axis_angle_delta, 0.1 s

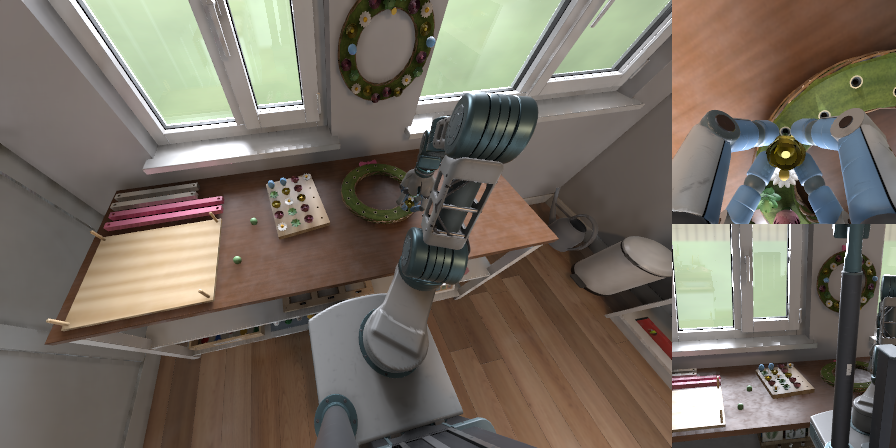R 477 -235 843, 0 0 -100, 97 26 0, 25, tips 0 -20 157, 22 0 157, 0 25 158, -23 0 157. Base. Camera 10 148 1490, 56 -12 -82, -21 -98 0

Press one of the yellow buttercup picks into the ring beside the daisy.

position: 0.0 0.0 -1.3; rotation: -0.49 -0.86 0.14 0.2; gripper: 1.0; thumb: 0.0 2.3 -1.3; index: -3.2 0.0 -2.1; middle: 0.0 -3.6 -2.2; ring: 3.3 0.0 -2.1
base: 0.0 0.0 0.0
